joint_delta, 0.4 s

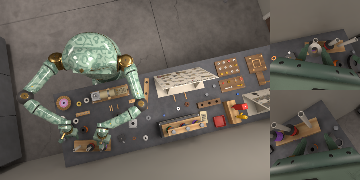R joints 126 28 -121 96 97 -68 -85, 634 -151 152, 54 -2 -84, -6 -100 -1, 61. L joints 109 26 -92 89 86 -78 -101, 671 79 198, 65 -14 -75, -22 -98 0, 43. Torso joints 262. Base. Camera 412 307 1405, -12 0 -99, -3 100 1

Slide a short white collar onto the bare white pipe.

R520475436640487383894500 L502499500500500499502490 T499 B500500500
